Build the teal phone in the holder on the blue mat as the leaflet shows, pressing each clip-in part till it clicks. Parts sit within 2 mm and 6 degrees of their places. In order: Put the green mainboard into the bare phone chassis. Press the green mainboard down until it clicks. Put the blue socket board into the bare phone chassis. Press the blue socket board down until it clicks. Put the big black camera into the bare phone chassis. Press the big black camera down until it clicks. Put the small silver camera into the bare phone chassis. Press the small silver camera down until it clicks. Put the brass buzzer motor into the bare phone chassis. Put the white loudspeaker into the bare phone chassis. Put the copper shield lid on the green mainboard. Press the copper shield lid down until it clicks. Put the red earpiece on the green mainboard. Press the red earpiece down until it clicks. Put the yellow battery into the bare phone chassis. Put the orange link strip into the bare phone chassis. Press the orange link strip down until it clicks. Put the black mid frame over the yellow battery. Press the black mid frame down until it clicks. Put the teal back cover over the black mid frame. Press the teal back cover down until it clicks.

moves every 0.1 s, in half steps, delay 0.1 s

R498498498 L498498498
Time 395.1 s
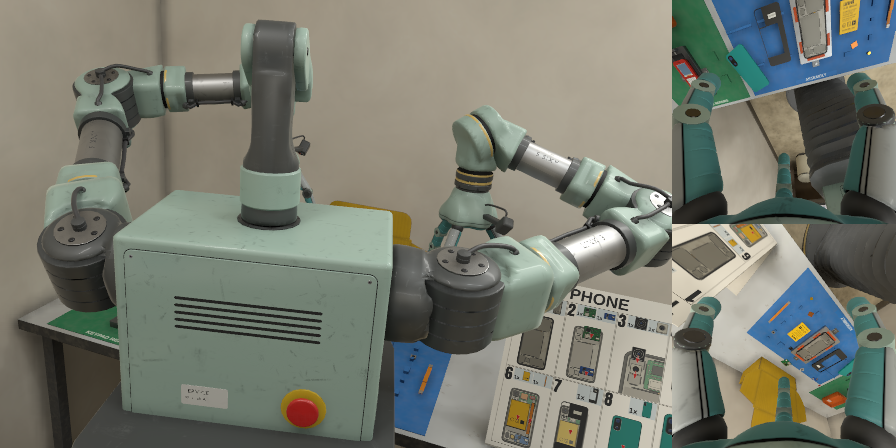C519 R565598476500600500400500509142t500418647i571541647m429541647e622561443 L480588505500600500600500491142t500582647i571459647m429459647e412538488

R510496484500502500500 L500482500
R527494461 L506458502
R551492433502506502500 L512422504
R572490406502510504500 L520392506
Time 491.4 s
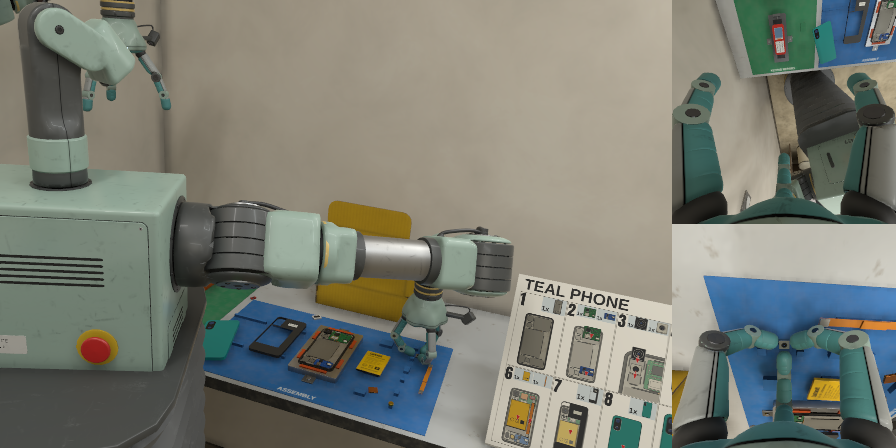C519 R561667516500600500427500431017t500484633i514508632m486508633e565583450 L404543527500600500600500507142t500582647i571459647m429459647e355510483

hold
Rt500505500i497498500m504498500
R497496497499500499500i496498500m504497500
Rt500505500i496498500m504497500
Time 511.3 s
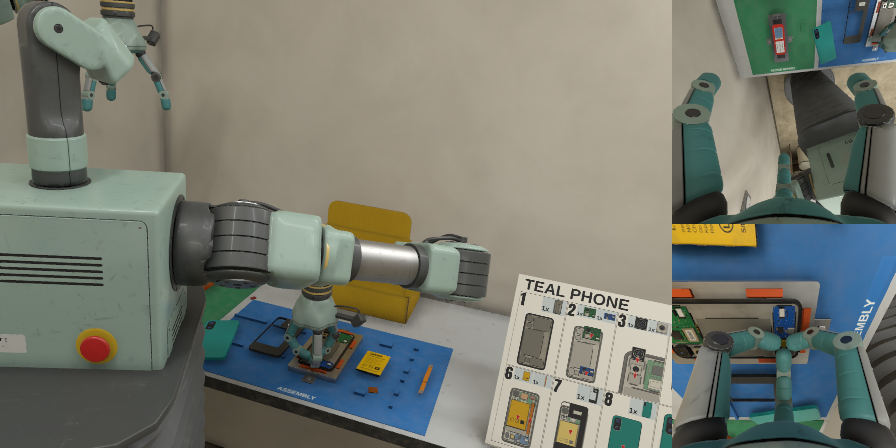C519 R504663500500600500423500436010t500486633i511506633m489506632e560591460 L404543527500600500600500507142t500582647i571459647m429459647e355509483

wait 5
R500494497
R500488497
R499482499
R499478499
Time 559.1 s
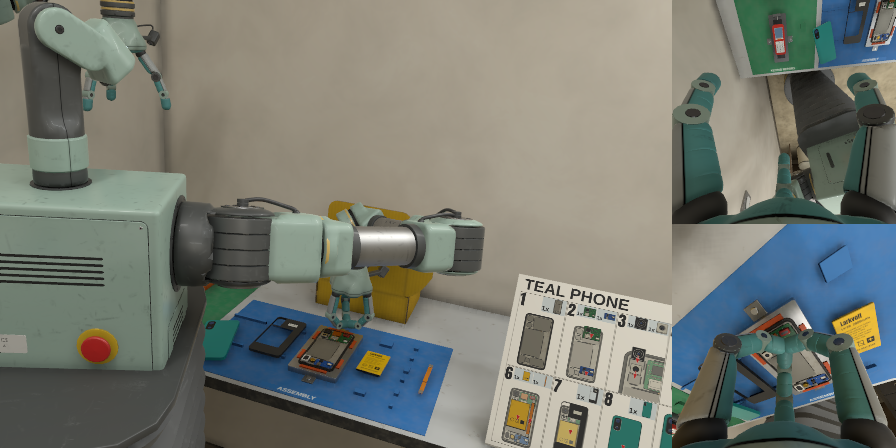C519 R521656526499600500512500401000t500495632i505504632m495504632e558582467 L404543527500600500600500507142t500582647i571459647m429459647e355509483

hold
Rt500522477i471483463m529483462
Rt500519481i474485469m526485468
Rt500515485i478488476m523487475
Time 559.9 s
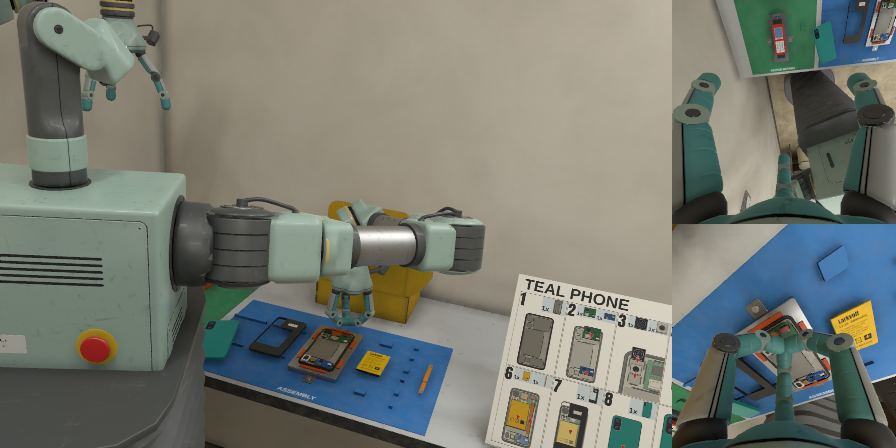C519 R522655526499600500512500401000t500494631i506503632m495503632e558582467 L404543527500600500600500507142t500582647i571459647m429459647e355509483

R519498473504514499500t500481505i515510505m484511505
R531498458509528497500t500470507i528517508m472518508
R543498447511540497500t500470507i527516508m473516507
R551500438514552497500t500483503
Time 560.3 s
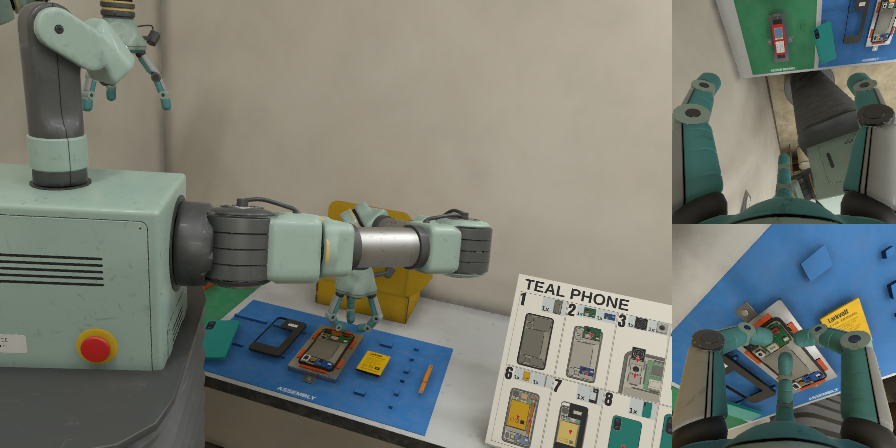C519 R526656521501600503500503400049t500467638i527517638m473518639e562581460 L404543527500600500600500507142t500582647i571459647m429459647e355509483

R556500434514558497500i507503501m493503501
R553502437514556497500
R546504444513546499500t500501500i500499500m500499500
R533510456510532499500
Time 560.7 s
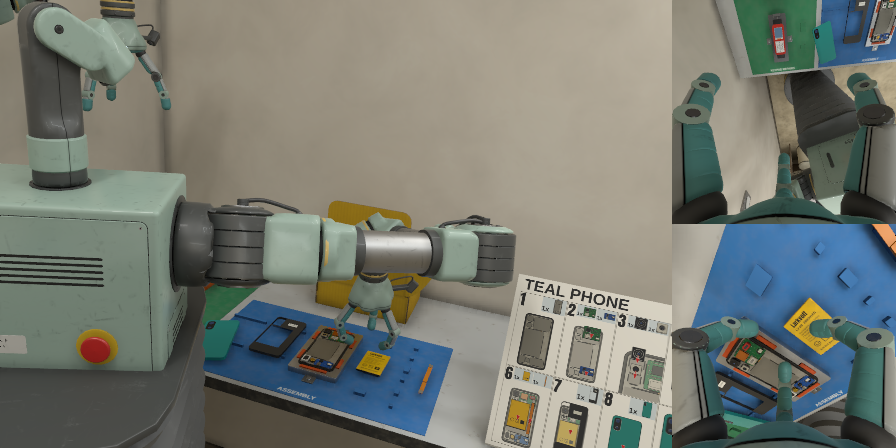C519 R534656512504599510472511405063t500461639i534520639m466521639e566578447 L404543527500600500600500507142t500582647i571459647m429459647e355510483

R521514470506518500500
R510514485i499500500m501499500
R504510493500504500500
R500504497t500501501i499499500m501499500
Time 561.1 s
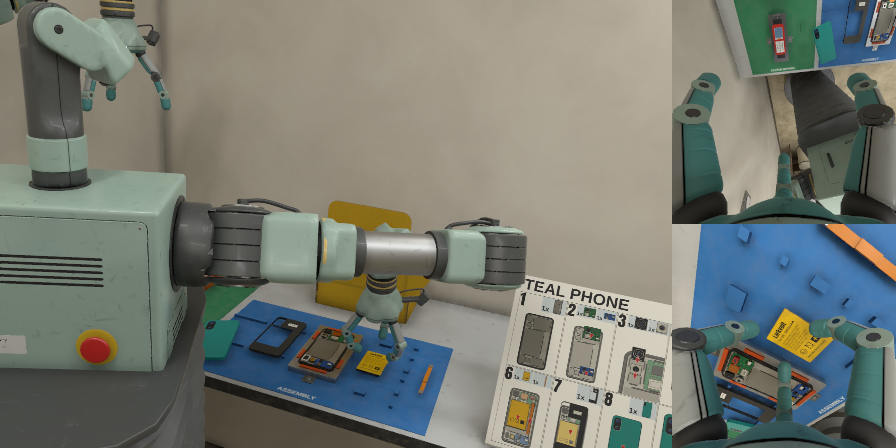C519 R537659509505599512464513408061t500462639i533520639m467520639e567577443 L404543527500600500600500507142t500582647i571459647m429459647e355510483

hold
hold
R497498497
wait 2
R499502499
R499506499503500500500
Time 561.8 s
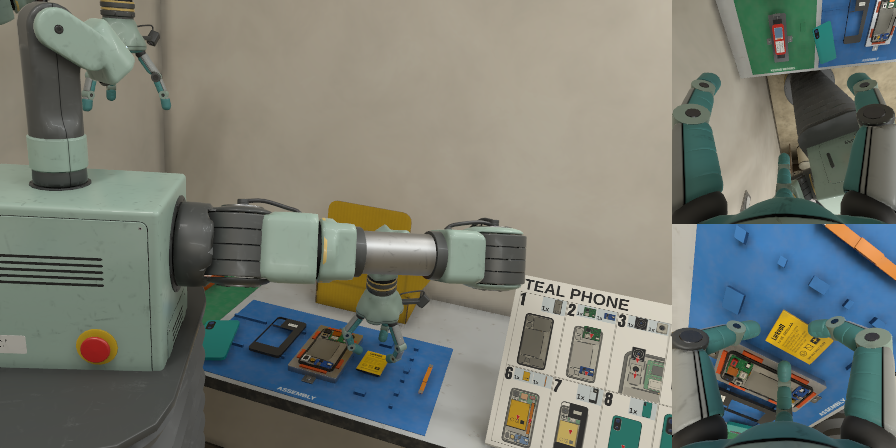C519 R537659508505599512464513408059t500463640i533519639m467519639e567578443 L404543527500600500600500507142t500582647i571459647m429459647e355510483

R500514497
R499516496
R499518496
R499516499
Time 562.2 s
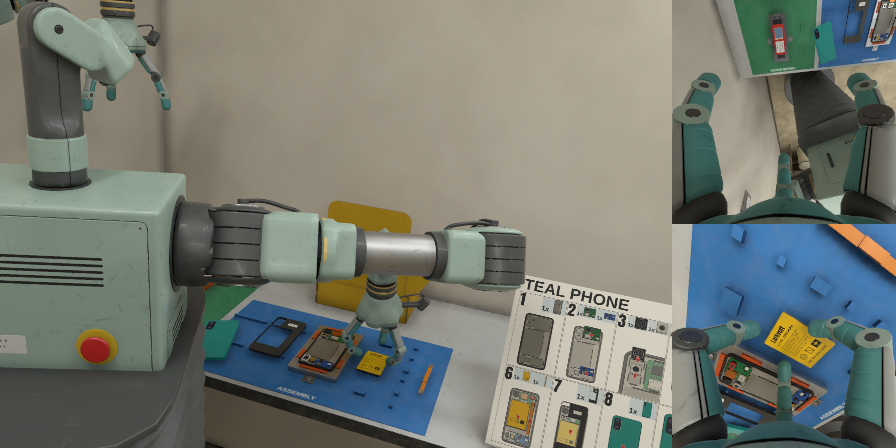C519 R537662508505599513464514408059t500463640i533519639m467519639e567578443 L404543527500600500600500507142t500582647i571459647m429459647e355510483

R499512499
R499508499
hold
hold
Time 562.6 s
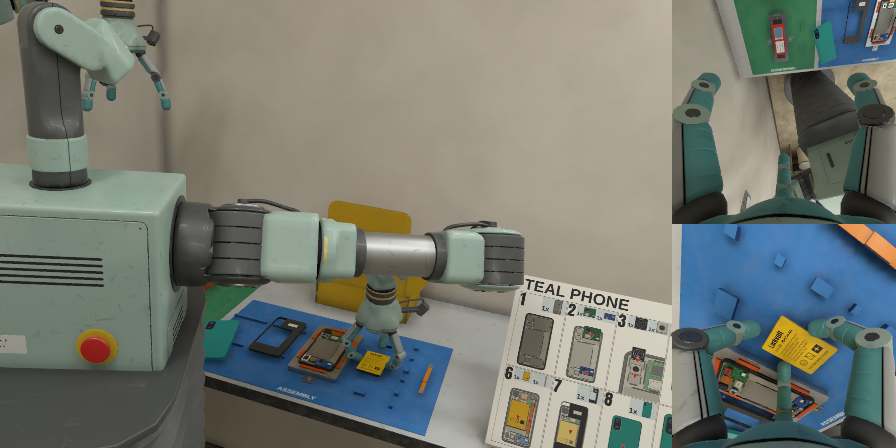C519 R537664508505599513464514408059t500463640i533519639m467519639e567579444 L404543527500600500600500507142t500582647i571459647m429459647e355510483

hold
hold
Rt500505495i492496493
Rt500510495i498499500m502499500
Rt500502500i496498500m506497499
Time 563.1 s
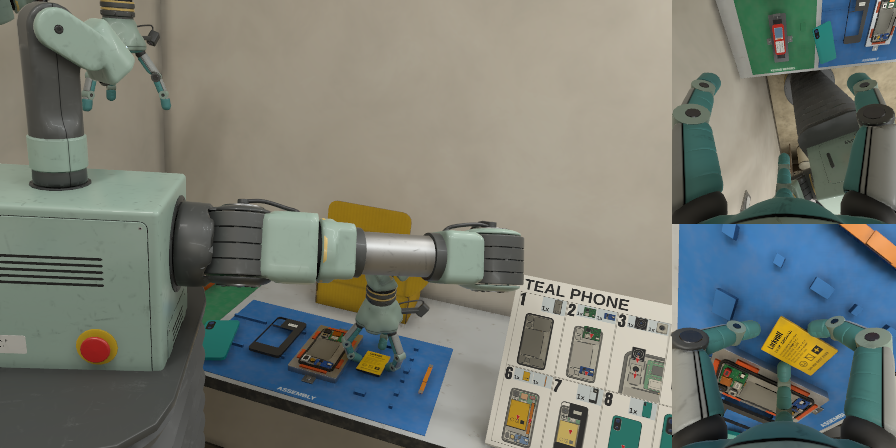C519 R537664508505599513464514408056t500466637i530517637m466519639e567579444 L404543527500600500600500507142t500582647i571459647m429459647e355510483

Rm507497498
Rt500497502i496499499m506497498
Rm505498498
Ri495499498
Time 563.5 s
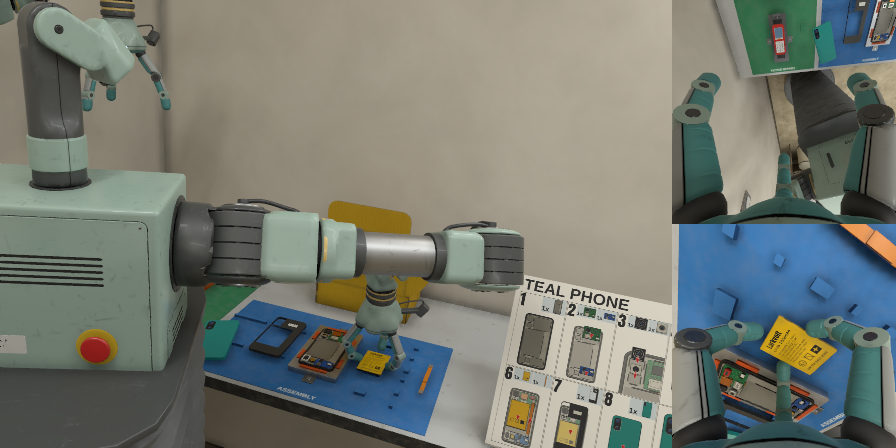C519 R537664508505599513464514408054t500466638i532517639m468517639e567579444 L404543527500600500600500507142t500582647i571459647m429459647e355510483

hold
hold
hold
hold
hold
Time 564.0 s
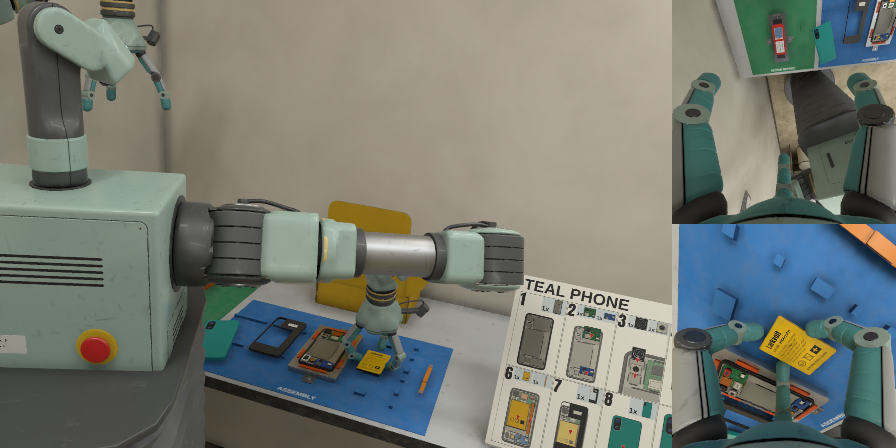C519 R537664508505599513464514408054t500467638i531516638m468517638e567579444 L404543527500600500600500507142t500582647i571459647m429459647e355510483

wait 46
R499494499
R499488499
R496478499
R496470499
R487466501
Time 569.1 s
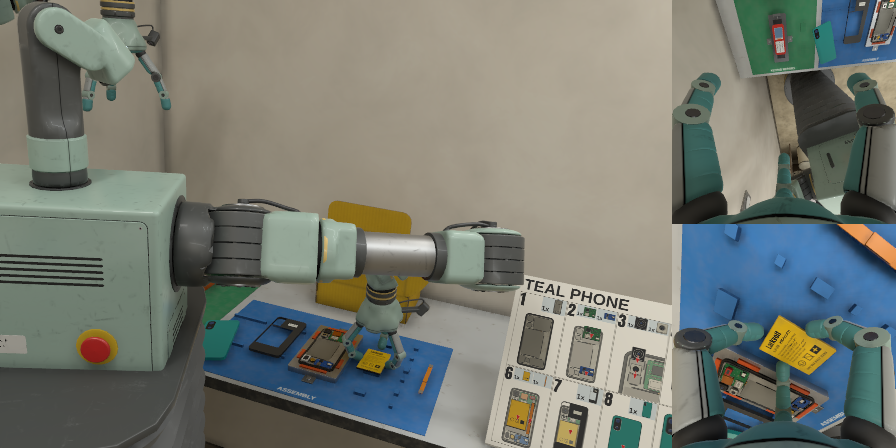C519 R537663508505599513464514408054t500467638i531516638m468517638e567578443 L404543527500600500600500507142t500582647i571459647m429459647e355510483

R476468504500498500500
R460472508
R448478512
R436486515500498500500
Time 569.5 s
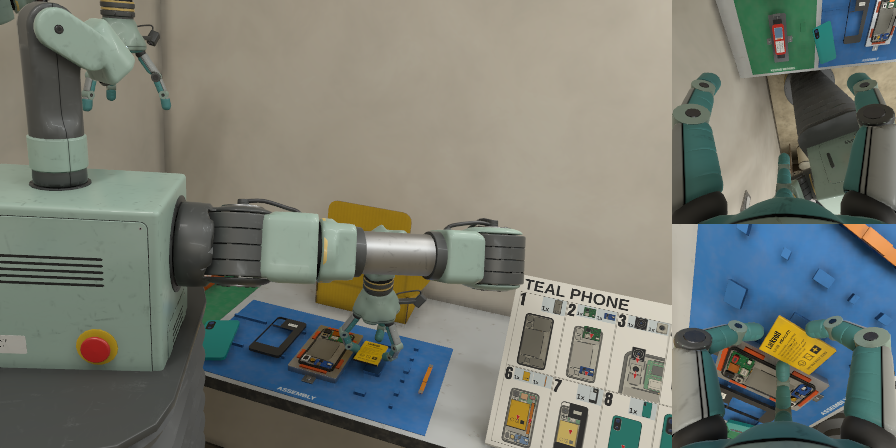C519 R533658510505599513464514408054t500467638i531516638m468517638e567578445 L404543527500600500600500507142t500582647i571459647m429459647e355510483

R429492516500498500500
R423494519
R419496521500496500500
R425496521
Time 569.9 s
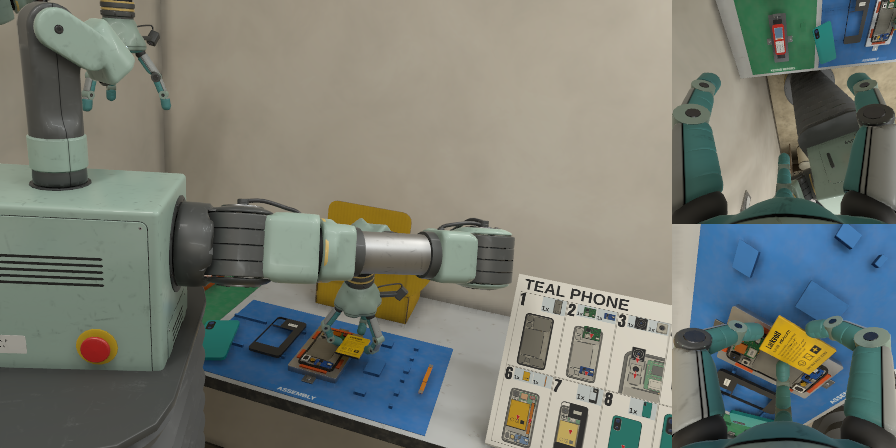C519 R523657512505599513465514407054t500467638i531516638m468517638e564582454 L404543527500600500600500507142t500582647i571459647m429459647e355510483

R431498518e474518562
R445502512e478514549
R460508508e483508539
R476510504e487512524
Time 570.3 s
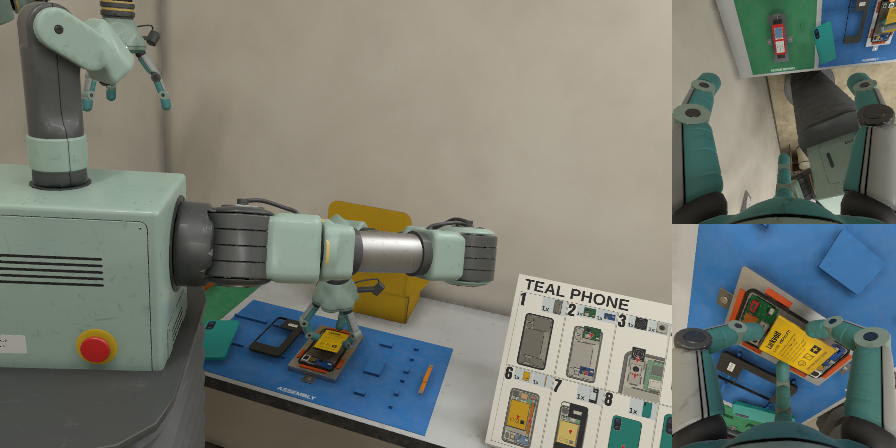C519 R513658515505599513466514407054t500467638i531516638m468517638e561584462 L404543527500600500600500507142t500582647i571459647m429459647e355510483

R487508501e491510514
Re496506507
hold
hold
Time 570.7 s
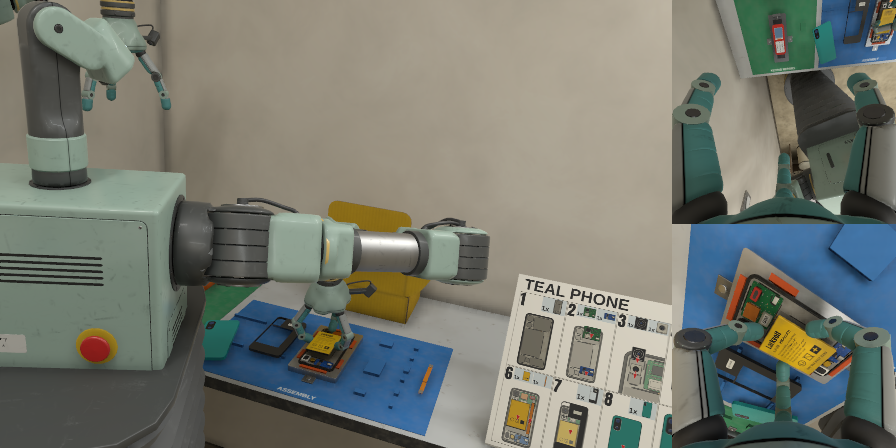C519 R511659516505599513466514407054t500467638i531516638m468517638e560585463 L404543527500600500600500507142t500582647i571459647m429459647e355510483

hold
R497498497
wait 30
R499498499504500499500
R500498497508498500500
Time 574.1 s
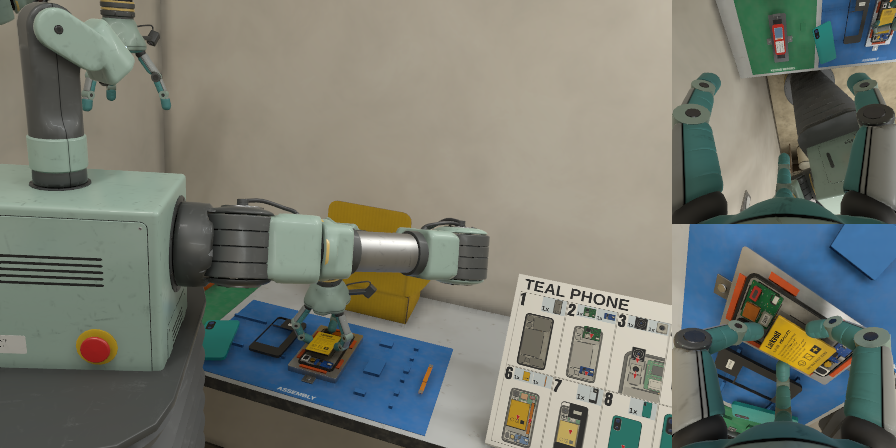C519 R511660516504599513466514407054t500467638i531516638m468517638e560585463 L404543527500600500600500507142t500582647i571459647m429459647e355510483

R501502499510498499500
R501502499510498499500
R499504499507500499500
R499504499
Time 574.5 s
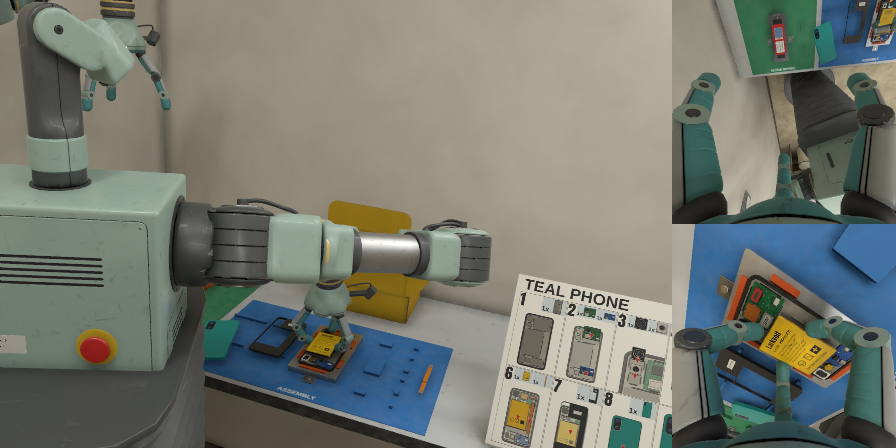C519 R511660516505598518467519407054t500467638i531516638m468517638e561585462 L404543527500600500600500507142t500582647i571459647m429459647e355510483

R499504499
R499502499
R499502499
hold
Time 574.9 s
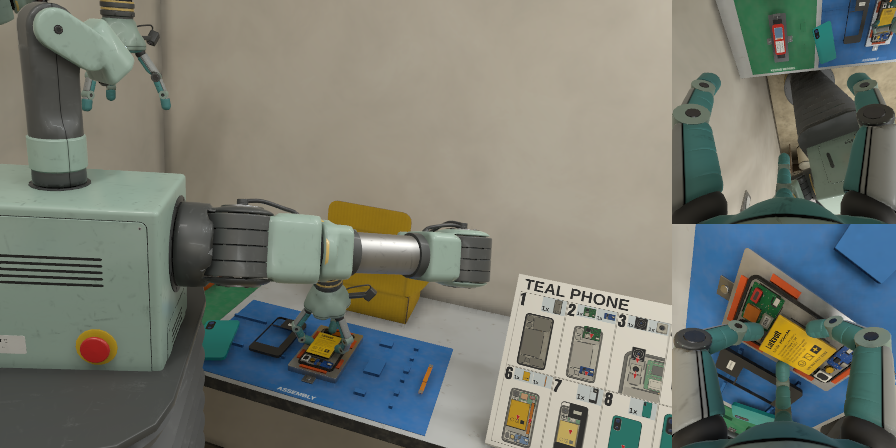C519 R511661516505598519467520408053t500467638i532516638m469516638e561586461 L404543527500600500600500507142t500582647i571459647m429459647e355510483

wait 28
Rt500499500i497500500m503501500
Rt500497502i499502502m500502502
Rt500496502i501503502m498503503
Ri502503502m498504503
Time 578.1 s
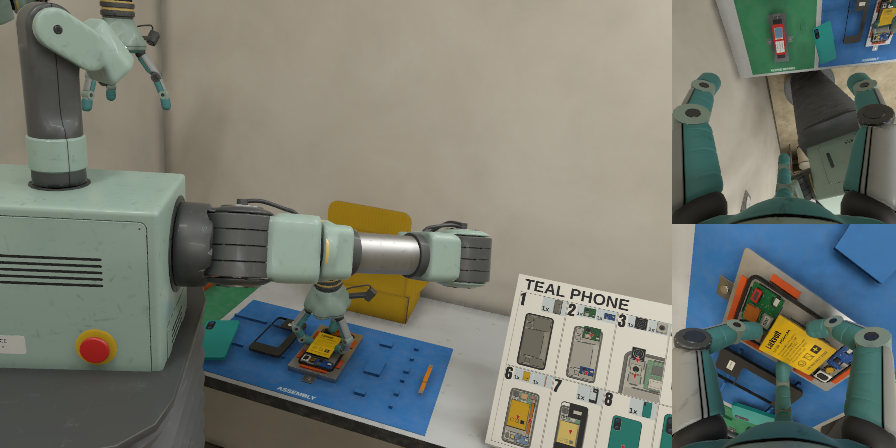C519 R511661516505598519467520408056t500464639i532517639m469516638e561586461 L404543527500600500600500507142t500582647i571459647m429459647e356510483

Ri502503502m497504503
Ri501503502
Rt500499500i501504502m496505503
Rm495505503
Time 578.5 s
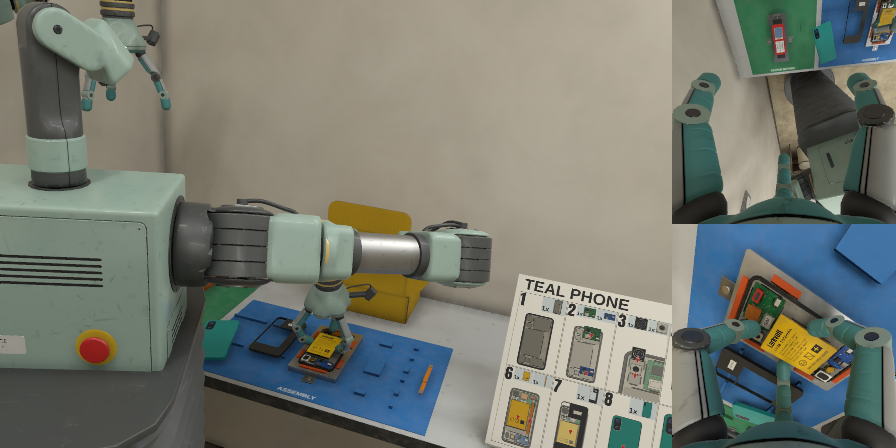C519 R511660516505598519467520408058t500462640i533518639m469517639e561586461 L404543527500600500600500507142t500582647i571459647m429459647e356510483

Ri501504502
Rm494505503
hold
R499502496i502504502m493506503
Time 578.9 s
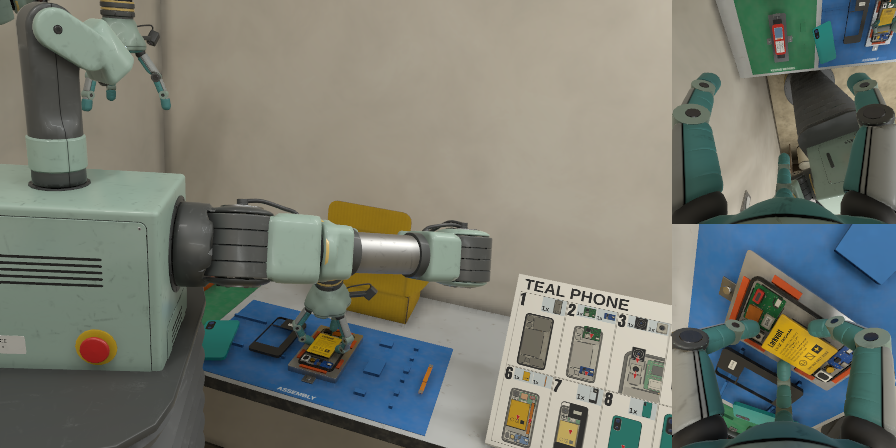C519 R511660517505598519467520408059t500462640i533519640m469518639e561586461 L404543527500600500600500507142t500582647i571459647m429459647e356510483

R497498494
R496492496m493506503
R496486496t500500501m493506503
R496480496
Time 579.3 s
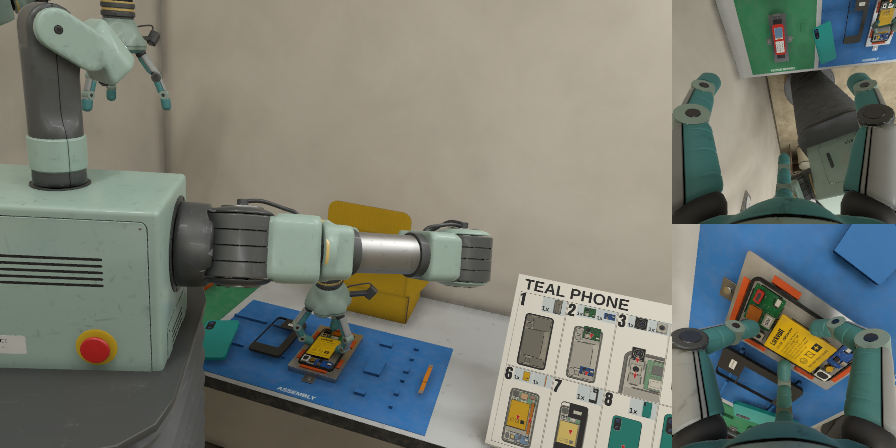C519 R511660516505598519467519408065t500462640i534521641m463522642e561585461 L404544527500600500600500507142t500582647i571459647m429459647e356510483

R497478497i501500500m501498499
R499480499i499498499m504496498
R499486499i499497499
R499490499i499498499m503498499
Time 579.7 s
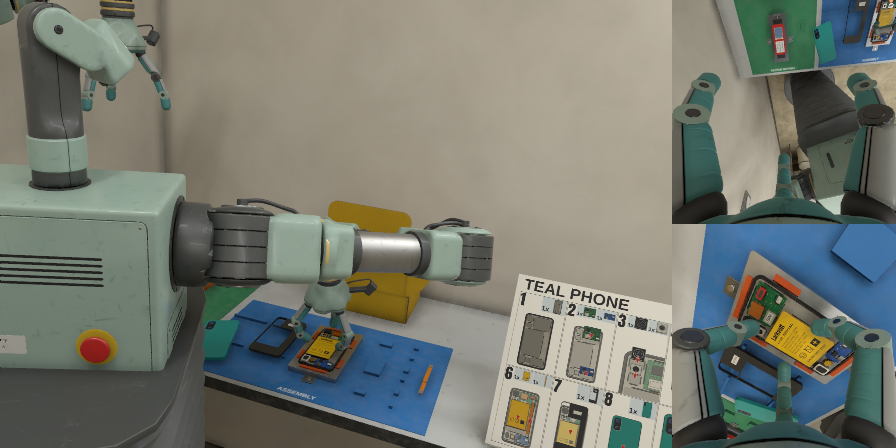C519 R511657516505598519467520408063t500462641i534521641m465520641e561584461 L404543527500600500600500507142t500582647i571459647m429459647e355510483

hold
hold
hold
R511490492501494499500t500501498i497498496m503498496
R526484486501484499500t500508494i490494492m510494492
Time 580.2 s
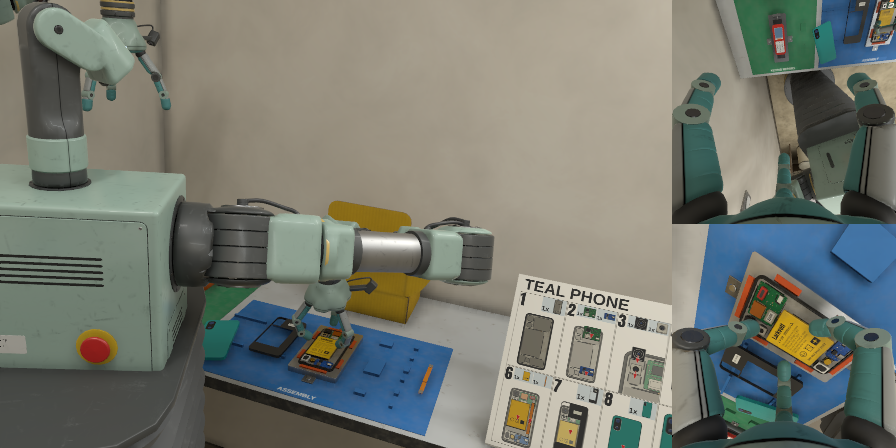C519 R511657516505598519467520408061t500462641i534520640m466520641e561584461 L404543527500600500600500507142t500582647i571459647m429459647e355510483

R550484476500468497500t500511492i490494493m510494493
R568488467497452494500i491495496m509495496
R584492460496434493500t500505497i492495498m506496498
R591496455494422491500i495497499m505497499
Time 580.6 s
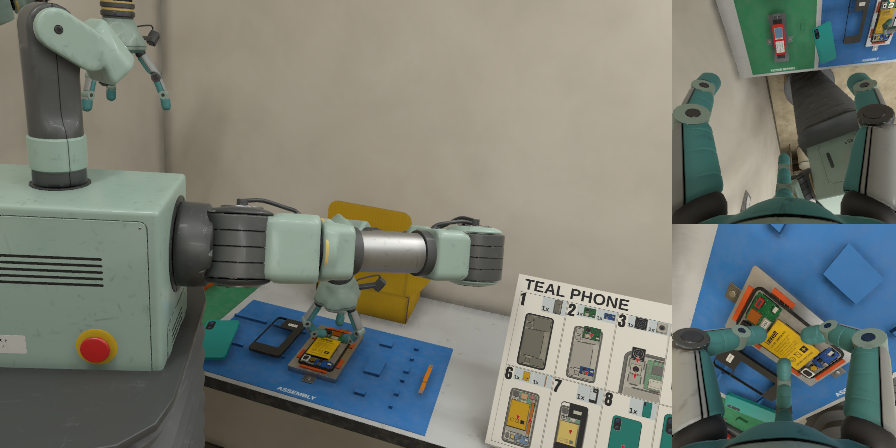C519 R519655513504598519484520403037t500472633i523513633m477513633e565580451 L404543527500600500600500507142t500582647i571459647m429459647e355510483

R592496457493414490500t500503500i495497500m505497500
R588496458493410490500t500505500i496498500m505497500
R585496461490410490500t500506500
R585496461489408491500i498499500
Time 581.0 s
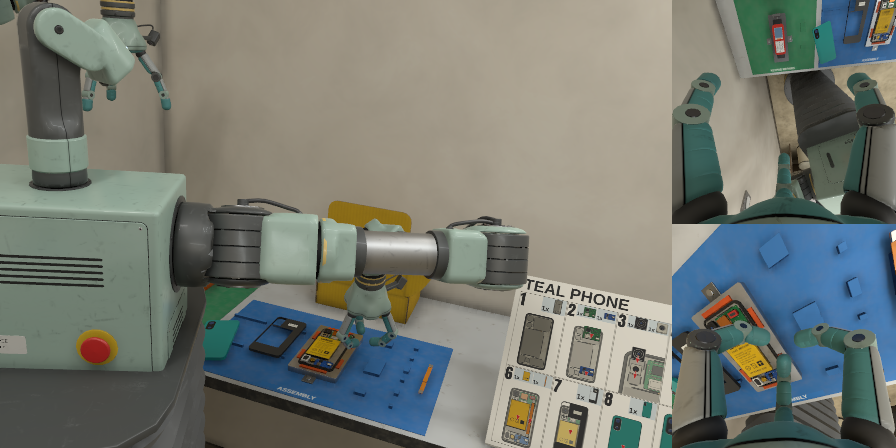C519 R533655506500599516529516406026t500477633i517510633m483510633e568575438 L404543527500600500600500507142t500582647i571459647m429459647e355510483

R585496461487408490500t500504500
R587496460486408491500t500500499i498499499m502499499
R591498458486412491500t500502499i496497498m504498498
R592500457484416493500t500500499i499499499m501499499
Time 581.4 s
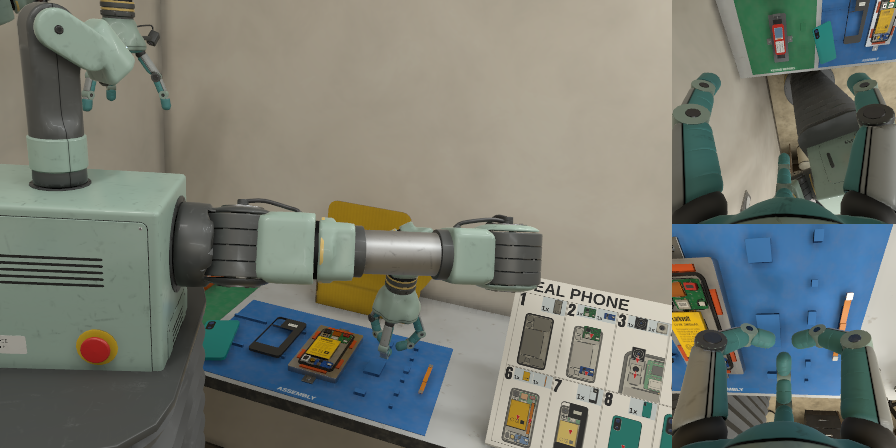C519 R546655500498600509570508429020t500480632i515509632m485509632e569572431 L404543527500600500600500507142t500582647i571459647m429459647e355510483

R587506460486428494500t500503499i497498498m503498498
R574512464487442496500t500501501i502501501m498501501
R551522475492462497500t500501501
R527528485
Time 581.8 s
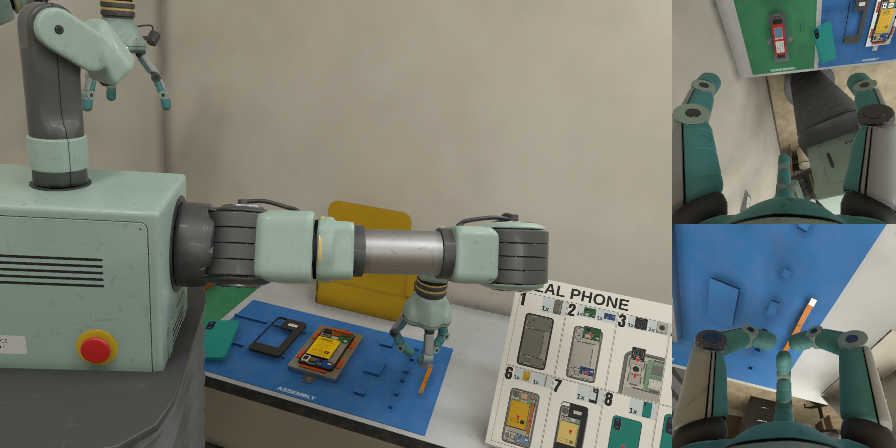C519 R561657494499600500593501462017t500482632i514508632m486508632e569570429 L404543527500600500600500507142t500582647i571459647m429459647e355510483

R510524493i501501501
R501516496
hold
hold
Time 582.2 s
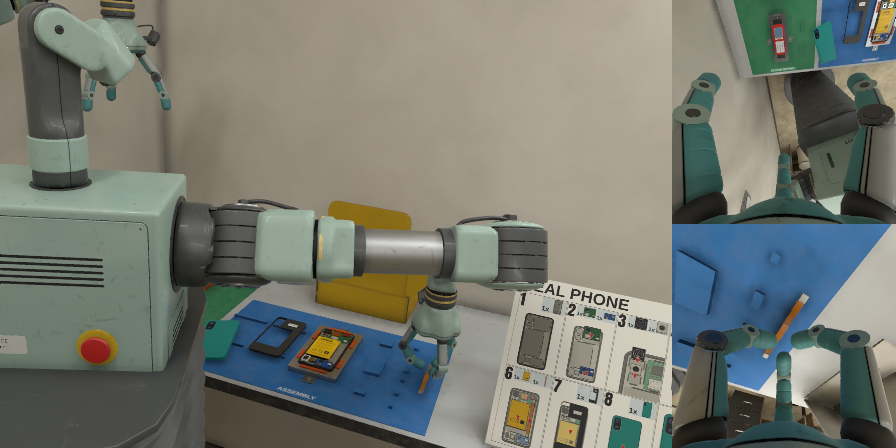C519 R562660493500600500594500465019t500482633i515509633m485508632e569571429 L404543527500600500600500507142t500582647i571459647m429459647e355510483

R499498499
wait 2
R499502499
R499508499
R497514497
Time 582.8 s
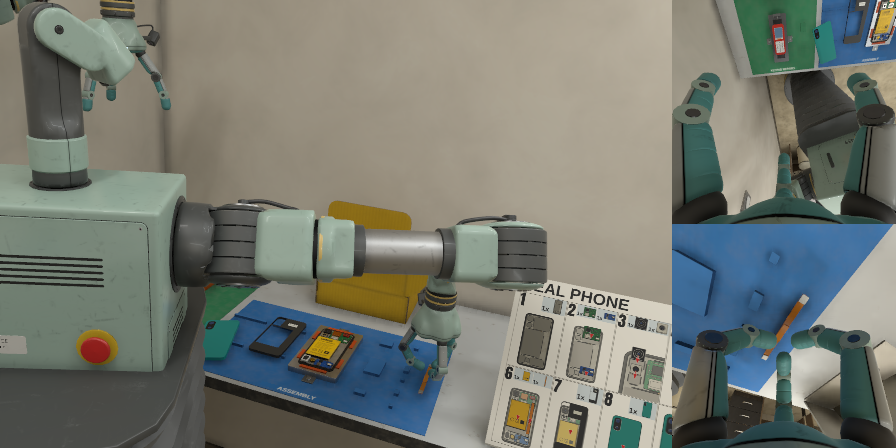C519 R562661493500600500594500465019t500482633i515509633m485508632e569571430 L404543527500600500600500507142t500582647i571459647m429459647e355510483

R497516500
R499518499
R499516499501500499500
R497512497
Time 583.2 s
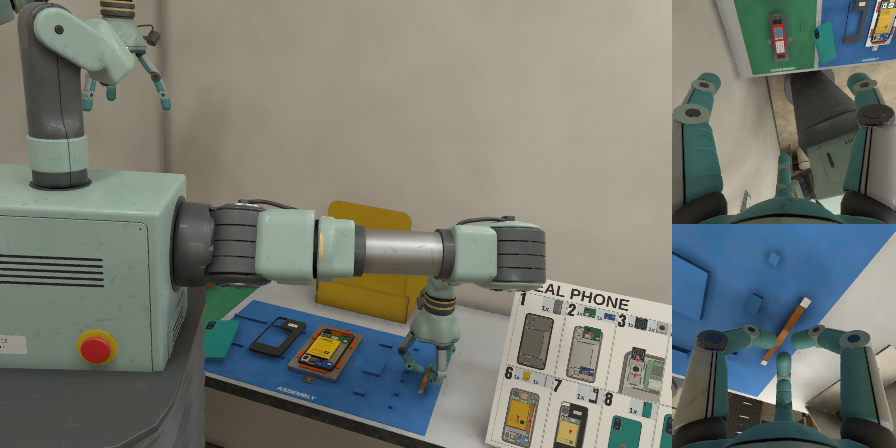C519 R562664493500600500594500465019t500482633i515509633m485508632e569572431 L404543527500600500600500507142t500582647i571459647m429459647e355510483

R497508497
hold
hold
hold
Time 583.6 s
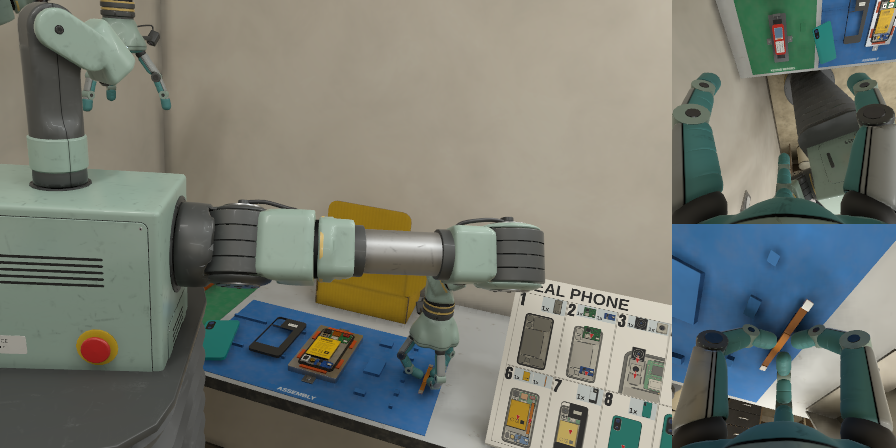C519 R562666493500600500594500466019t500482633i515509633m485508632e569572431 L404543527500600500600500507142t500582647i571459647m429459647e355510483

hold
Rt500505500i496498500m504498500
hold
Rt500505500i496497500m504498500
Rt500504500i496497500m504498500
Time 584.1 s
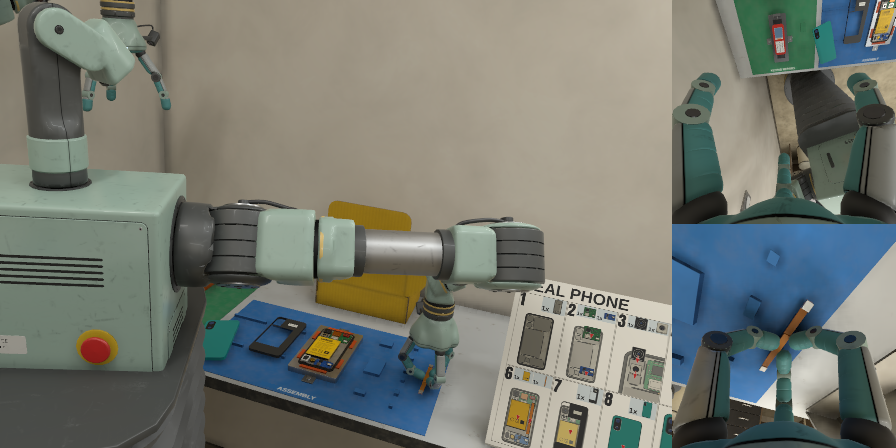C519 R562666493500600500594500465011t500487633i512507633m488507633e569572431 L404543527500600500600500507142t500582647i571459647m429459647e355510483

Rt500499500i496497500m500499500
Ri495497499m499500499
Ri495496499m499500499
Ri495496499
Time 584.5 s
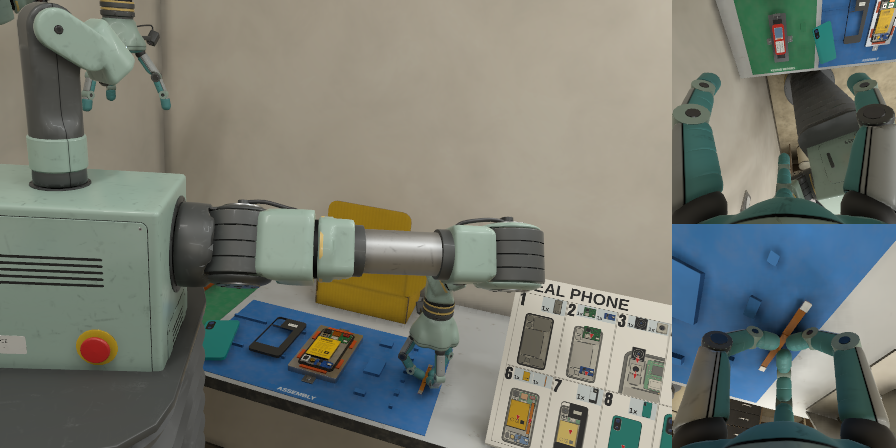C519 R562665493500600500594500465010t500486633i508505634m488507632e569572431 L404543527500600500600500507142t500582647i571459647m429459647e355510483

Rt500501500i499499499m501500500
Rt500504498i497497496m504498498
Ri497497496
Ri496496496m504498498
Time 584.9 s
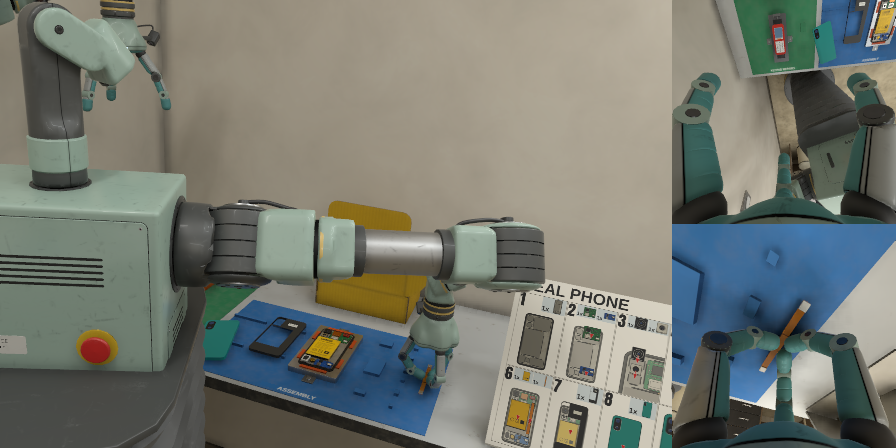C519 R562665493500600500594500465006t500486632i506505632m491506631e569572431 L404543527500600500600500507142t500582647i571459647m429459647e355510483

hold
Rt500503498
hold
hold
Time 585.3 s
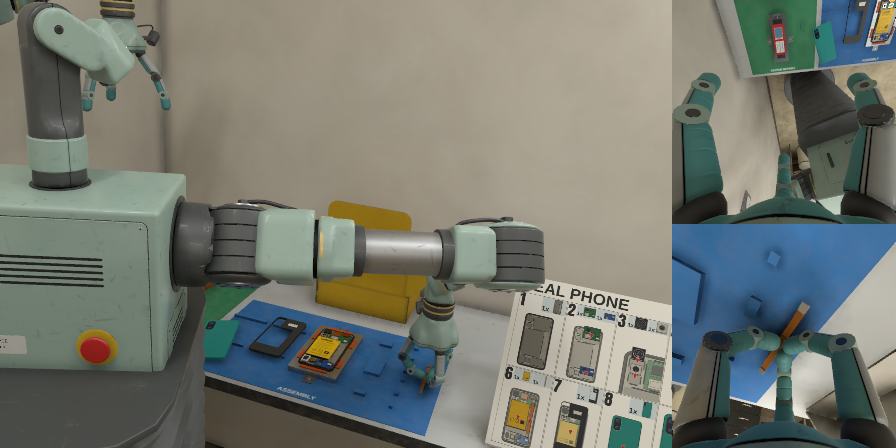C519 R562665493500600500594500465004t500487633i505504631m491505631e569572431 L404543527500600500600500507142t500582647i571459647m429459647e355510483

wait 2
R499494499
R499488499
R499480499
R499472499
R492468500
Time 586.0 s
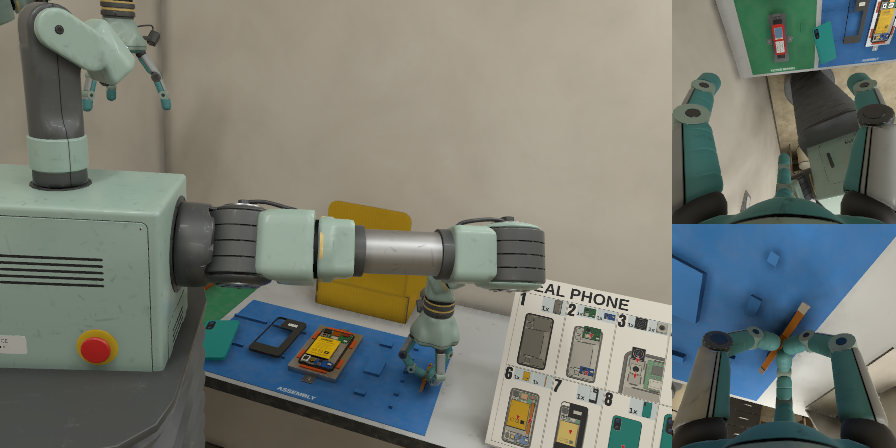C519 R562664493500600500594500465004t500487633i505504631m491505631e569572431 L405543527500600500600500507142t500582647i571459647m429459647e355510483

R483466503
R469468508
R457474511
R446480517
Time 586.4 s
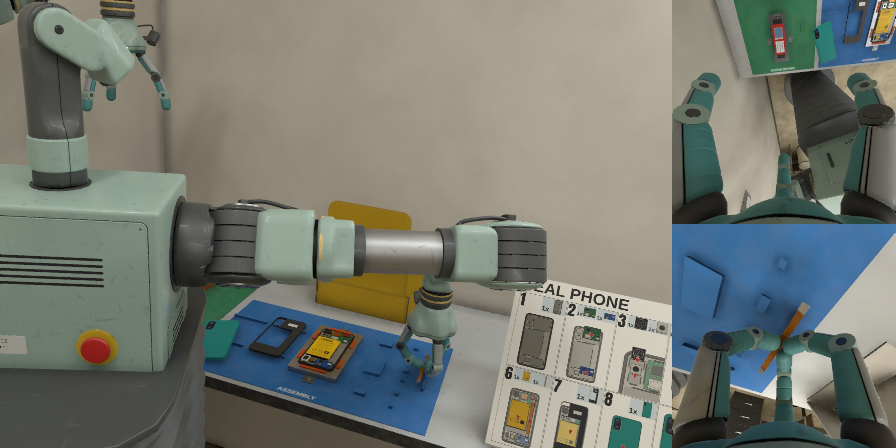C519 R559659494500600500594500465004t500487633i505504631m491505631e569571430 L404543527500600500600500507142t500582647i571459647m429459647e355510483

R436488521
R429492522
R421496525
R414496526
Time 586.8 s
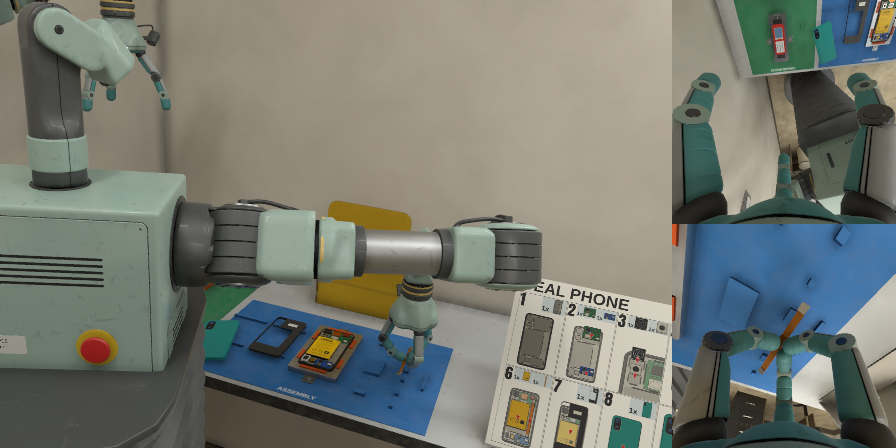C519 R549658498500600500594500465004t500487633i505504631m491505631e568573435 L404543527500600500600500507142t500582647i571459647m429459647e355510483

R406496528
R404496530
R404496530e485526573
R408498529499498501500
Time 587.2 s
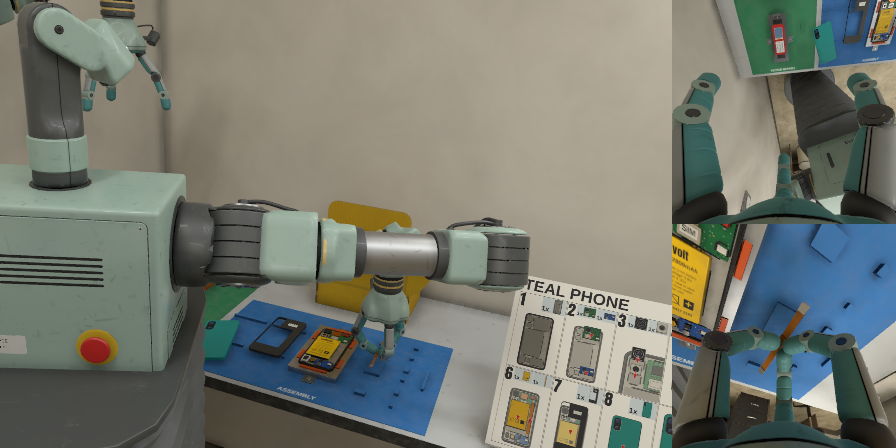C519 R533658503500600500594500465004t500487633i505504631m491505631e567578444 L404543527500600500600500507142t500582647i571459647m429459647e355510483

R415498528
R425498524
R436500518500500500500
R450504512
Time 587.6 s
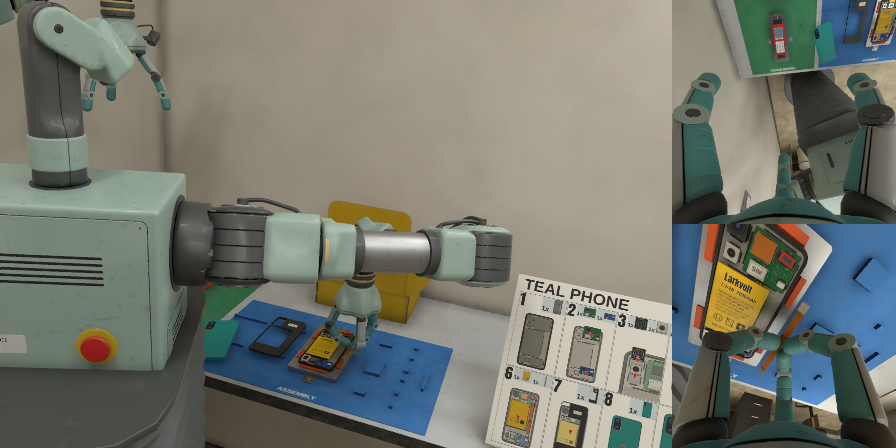C519 R521658507500600500594500466004t500487633i505504631m491505631e564581454 L404544527500600500600500507142t500582647i571459647m429459647e355509483

R466510508
R479512504
hold
R494504500
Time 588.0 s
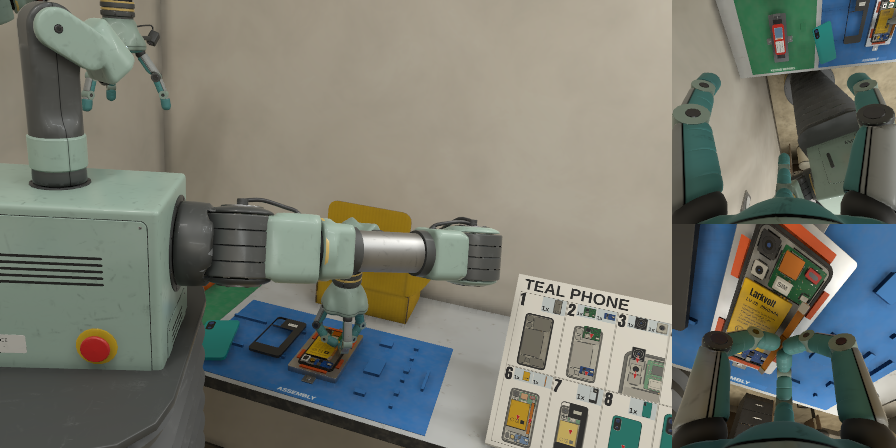C519 R518660508500600500594500466004t500487633i505504631m491505631e563583457 L404543527500600500600500507142t500582647i571459647m429459647e355509483

hold
R499500499
hold
hold
hold
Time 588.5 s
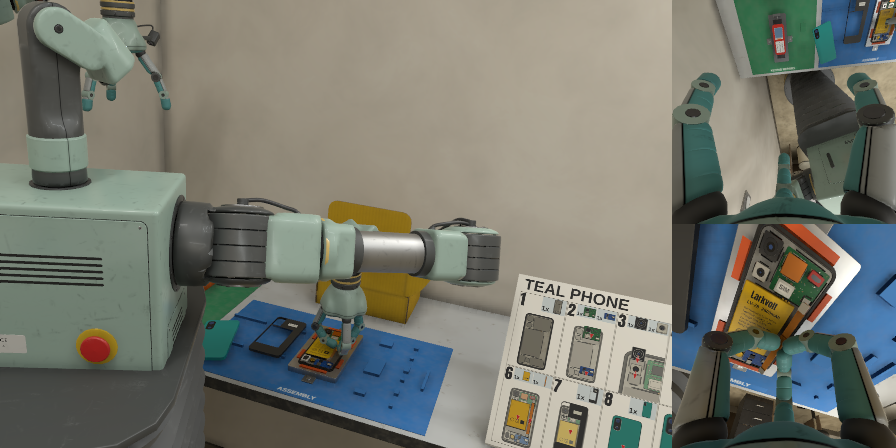C519 R518661509500600500594500466004t500487633i505504631m491505631e563583457 L404543527500600500600500507142t500582647i571459647m429459647e355509483

R499498499499502507500
R500500500497506514500
R501502501496506518500
R503502503496506518500
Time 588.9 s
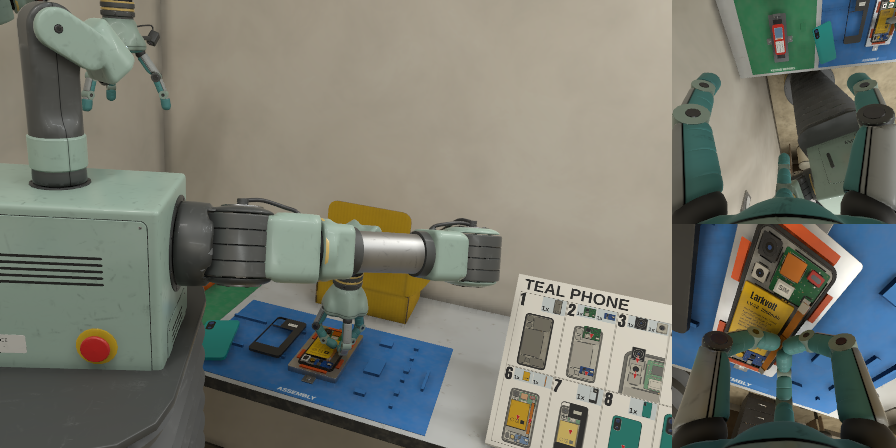C519 R518661509494600498593505464004t500487633i505504631m491505631e563583456 L404543527500600500600500507142t500582647i571459647m429459647e355509483

R501504501
R500504500
R497504497
hold
